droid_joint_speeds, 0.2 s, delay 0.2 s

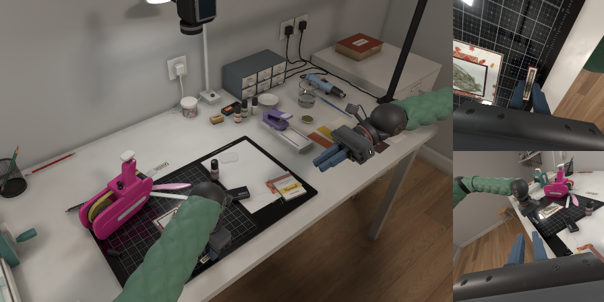R joints 83 52 -81 132 84 -27 17, 603 27 221, 20 91 -37, 94 -28 -19, 16. L joints 106 61 -117 117 91 -75 -29, 676 329 18, 0 0 -100, -99 -12 0, 17. Torso joints 493. Camera 229 610 846, 60 -45 -66, -61 -79 -1

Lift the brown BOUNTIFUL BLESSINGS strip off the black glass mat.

[-0.16, -0.20, -0.01, -0.11, 0.09, 0.22, -0.43, 0.85, -0.03, 0.22, 0.25, 0.11, 0.42, 0.25, -0.26, 0.92, 0.000]
